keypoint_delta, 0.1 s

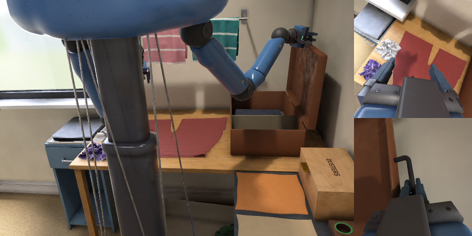R 635 250 1501, 86 14 49, 19 -98 -4, 16. L -232 410 1525, -11 80 59, 98 0 19, 94. Base. Camera 1516, -3 38 92, 100 8 0

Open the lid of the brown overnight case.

R504503501501497499499505500 L501500500501500500501500500 B500500500
